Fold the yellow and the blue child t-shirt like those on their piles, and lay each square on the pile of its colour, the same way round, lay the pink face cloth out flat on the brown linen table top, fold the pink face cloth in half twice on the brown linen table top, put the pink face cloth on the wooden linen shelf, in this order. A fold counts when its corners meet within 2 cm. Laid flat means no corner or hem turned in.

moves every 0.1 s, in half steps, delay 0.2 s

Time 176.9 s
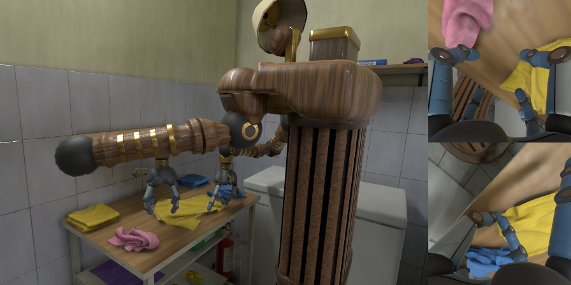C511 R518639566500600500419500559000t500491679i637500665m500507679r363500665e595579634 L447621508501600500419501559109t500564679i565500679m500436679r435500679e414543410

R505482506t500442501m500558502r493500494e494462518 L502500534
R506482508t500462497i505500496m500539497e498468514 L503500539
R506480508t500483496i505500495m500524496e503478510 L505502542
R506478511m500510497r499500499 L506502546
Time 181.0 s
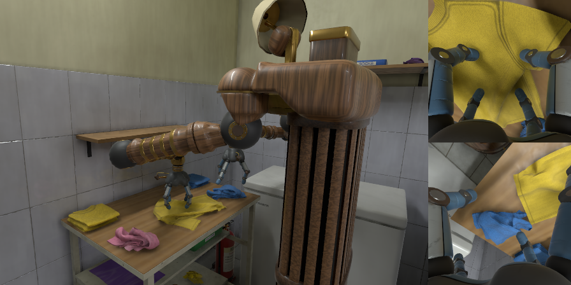C511 R530615590500600500420500559119t500430679i644500659m500569679r354500658e620554641 L455645572500600500420500559109t500564679i565500679m500435679r435500679e420557476

L502510499
L500512497
L500510497
hold
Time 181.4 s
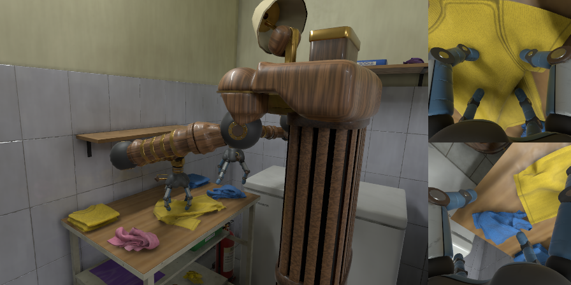C511 R530615590500600500420500559119t500430679i644500659m500569679r354500658e620554641 L455648573500600500420500559110t500564679i565500679m500435679r435500679e421559476

L500504497
hold
L500502497
Lt500501501i500501500
Lm500500501r500501501
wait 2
L500504497
Lt500500499
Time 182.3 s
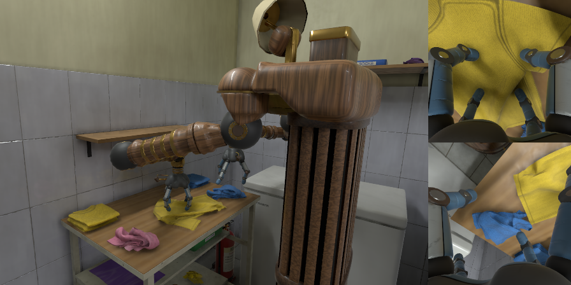C511 R530615590500600500420500559119t500430679i644500659m500569679r354500658e620554641 L455647573500600500420500559110t500565679i565500679m500435679r436500679e421559476

hold
Lr499502500
Lt500498500i498501500m500503500r502501500
Lt500495500i495500500m500505500r505501500
Lr505500500
L500502497t500495500i495500500m500506500r505500500
Lt500495500i495500500m500506500r505500500
Li495500500m500506500r505500500
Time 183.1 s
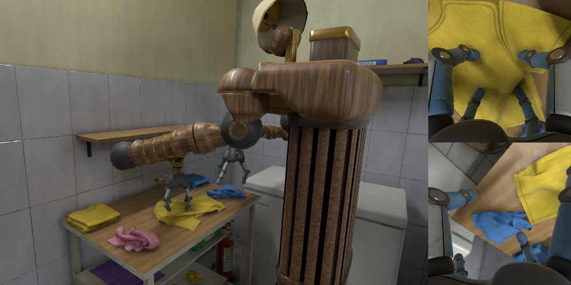C511 R530615590500600500420500559119t500430679i644500659m500569679r354500658e620554641 L455647573500600500420500559103t500561679i562500679m500438679r438500679e421559476

Lt500495500i495500500m500506500r505500500
L502504496t500495500i495500500m500506500r505500500
Li495500500m500506500r505500500
L500502497t500496500i495500500m500506500r505500500
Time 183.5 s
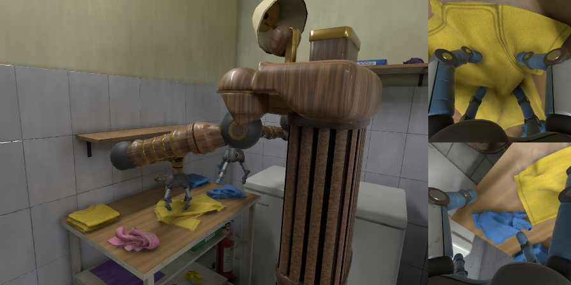C511 R530615590500600500420500559119t500430679i644500659m500569679r354500658e620554641 L455647573500600500420500559092t500555679i557500679m500444679r443500679e421559476

Lt500496500i495500500m500506500r505500500
Lt500496500i495500500m500506500r505500500
Lt500496500i495500500m500506500r505500500
L502504496t500496500i495500500m500506500r505500500
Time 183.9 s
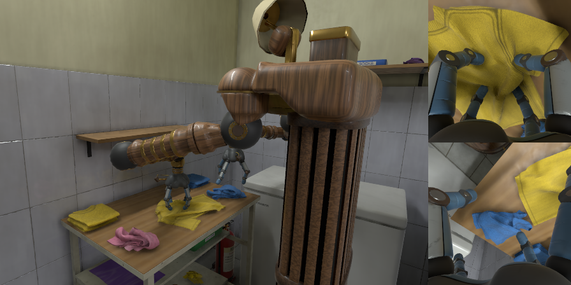C511 R530615590500600500420500559119t500430679i644500659m500569679r354500658e620554641 L455647573500600500420500559080t500550679i552500679m500450679r448500679e421559476

Lt500496500i495500500m500506500r505500500
Lt500496500i495500500m500506500r505500500
L500502497t500496500i495500500m500506500r505500500
Lt500496500i495500500m500506500r505500500
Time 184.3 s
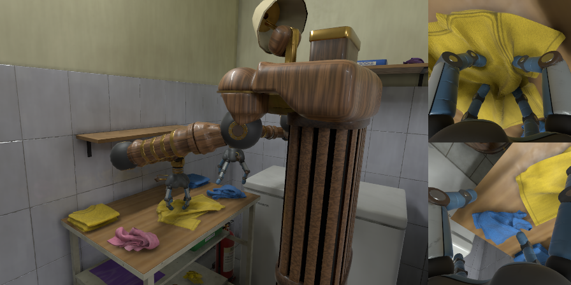C511 R530615590500600500420500559119t500430679i644500659m500569679r354500658e620554641 L455648573500600500420500559069t500545679i547500679m500457679r453500679e421559476

L500504497t500496500i495500500m500506500r505500500
Lt500496500i495500500m500506500r505500500
Lt500496500i495500500m500505500r505500500
Lt500496500i495500500m500505500r505500500
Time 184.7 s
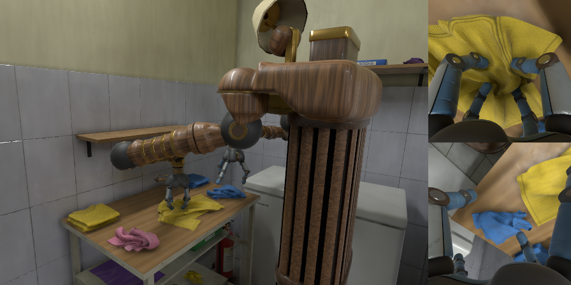C511 R530615590500600500420500559119t500430679i644500659m500569679r354500658e620554641 L455648573500600500420500559058t500541679i541500679m500463679r458500679e421559476

Lt500496500i495500500m500505500r505500500
Lt500496500i495500500m500505500r505500500
Lt500496500i495500500m500505500r505500500
L500502497t500496500i495500500m500505500r505500500
